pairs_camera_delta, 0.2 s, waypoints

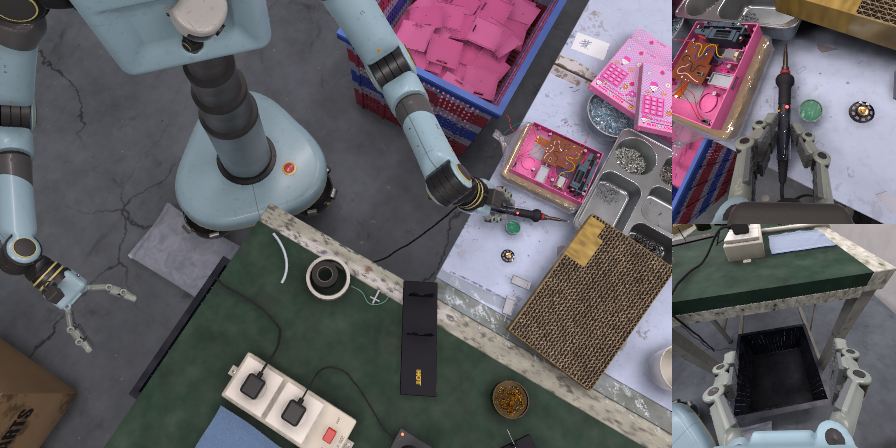R -467 211 1106, 69 66 31, -63 75 -20, 104. L 362 -33 1142, 67 18 72, -20 98 -6, 18. Camera 1848, -1 -30 -95

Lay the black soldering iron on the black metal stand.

R: position x=-1 y=+0 z=+0 | L: position x=+0 y=+0 z=-2 grip=-18
